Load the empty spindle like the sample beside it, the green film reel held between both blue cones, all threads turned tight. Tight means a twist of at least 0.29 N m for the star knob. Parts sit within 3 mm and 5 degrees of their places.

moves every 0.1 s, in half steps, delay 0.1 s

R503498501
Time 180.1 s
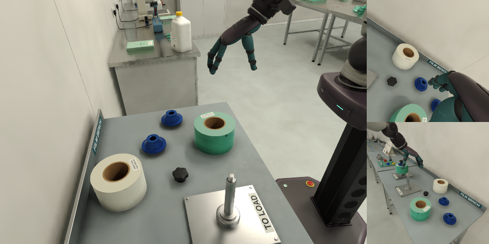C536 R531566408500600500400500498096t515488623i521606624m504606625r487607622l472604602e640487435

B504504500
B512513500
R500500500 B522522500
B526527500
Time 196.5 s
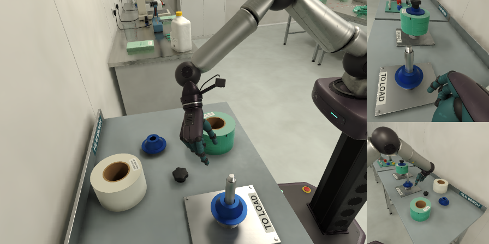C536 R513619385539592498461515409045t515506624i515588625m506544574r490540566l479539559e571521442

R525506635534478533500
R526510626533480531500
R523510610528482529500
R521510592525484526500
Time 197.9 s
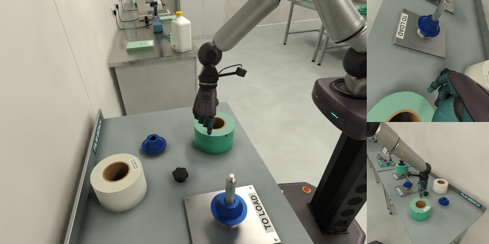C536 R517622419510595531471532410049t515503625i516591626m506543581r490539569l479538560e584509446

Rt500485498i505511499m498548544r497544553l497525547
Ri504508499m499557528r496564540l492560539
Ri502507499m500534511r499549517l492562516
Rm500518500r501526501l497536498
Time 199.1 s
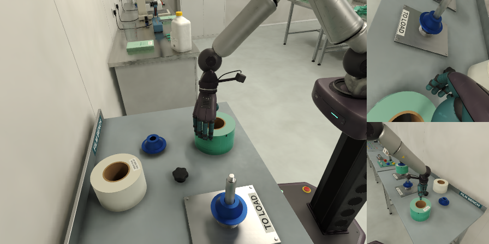C536 R517630419510595531472532410069t515505625i521590626m504588625r488590622l473589609e580513447

R503572501i500497500r500496500
R503558501t500502500i501500500m500499500
R502544499t500510500i500495500m500498500r500494500l500497500
R502530499t500504500i500496500m500495500r500495500l500495500
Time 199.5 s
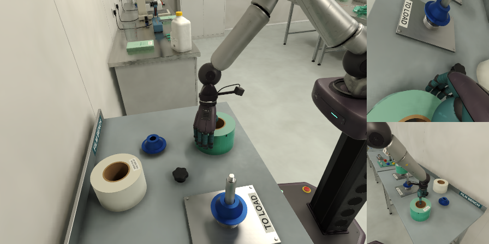C536 R517640419510595531471532410062t515510625i521587626m504586625r488585622l472587609e575518448

R502520499t500504500i500496500r500495500
Rt499503500i500496500m500495500r500495500l500496500
Ri500496500m500495500r500495500l500496500
Rt500498500i500495500m500495500r500495500l500496500
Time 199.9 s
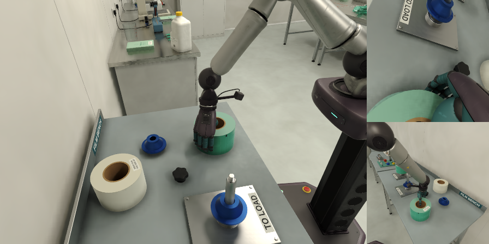C536 R518643419510595531471532410051t515514625i521581626m504580625r488579622l472581609e573520448

Ri500495500m500495500r500495500l500496500
Ri500495500m500495500r500495500l500496500
Ri500494500m500495500r500495500l500496500
Rt500503500i500497500m500499500r500496500l500495500
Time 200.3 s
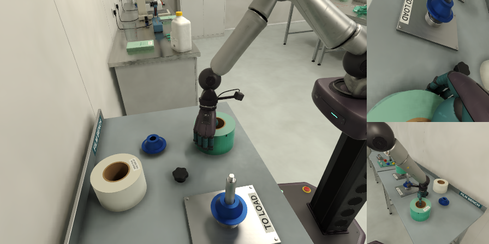C536 R517643419510595531471532410049t515511625i521576626m504575626r488572622l472576609e573520448

Rt501520497i500491498m500496498
Rt502534492i499484496m500492497
Rt503538488i499479494m500489496
Rt502531491i499477494m500487496r500494498
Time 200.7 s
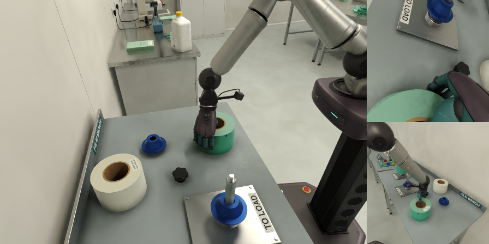C536 R518643419510595530471531409039t516521623i521576625m504575625r488571622l472572609e574520449

Rt502532490i499474493m500484496r500492498l500497500
hold
Rm501485496
R502494499
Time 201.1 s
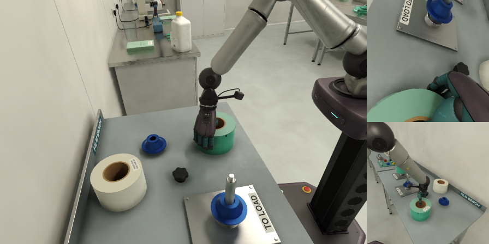C536 R517643419509595529471530409038t516521623i520575625m503574625r487569621l472570609e574520450

R502486499
R502474499
R501458497
R500440494506508500500
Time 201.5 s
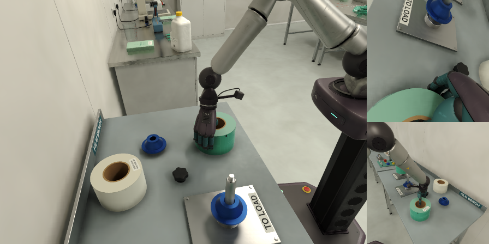C536 R518641419510595528471530409038t517522623i520576626m504574626r487569622l472569609e575519450

R498428488506520500500t500531490m501484495
R497412478506532498500
R494408468506542498500
R493406460505548496500
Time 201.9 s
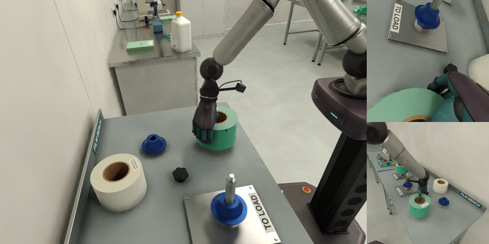C536 R517630416513595527459530414038t517522623i520576626m504574626r487569622l472569609e580512446

R493408452505550496500
R492408448505552496500t499531490r501494498
R492408442505552496500
R490408438505552496500
